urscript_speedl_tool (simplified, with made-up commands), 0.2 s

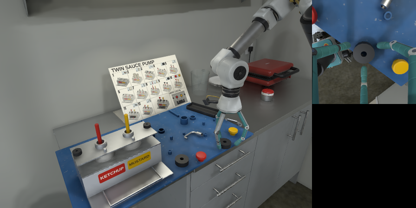R 247 495 654, 0 100 0, 74 0 68, 67, tips 0 -41 200, 35 20 199, -34 20 199. Base. Camera 525, -2 43 90, 100 6 0

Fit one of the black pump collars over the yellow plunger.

speedl(in_tool([0.003, -0.003, 0.005, 0.00, 0.00, 0.00]), a=5)
rq_move(156)
set_thumb([0.000, 0.000, 0.000])
set_index([0.000, 0.000, 0.000])
set_middle([0.000, 0.000, 0.000])
set_base([0.000, 0.000, 0.00])
